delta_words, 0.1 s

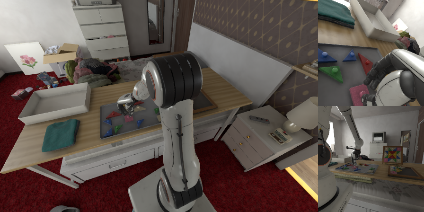R -224 662 564, -4 100 2, -89 -4 46, 21, tips 21 45 177, 34 87 179, 9 88 178, -14 57 94, -31 55 85. Base. Camera 728, 0 72 69, 100 0 0

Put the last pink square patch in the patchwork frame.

R left 2 down 1 tipaway 0 open 1t500500500r500500500l500500500 B500500500
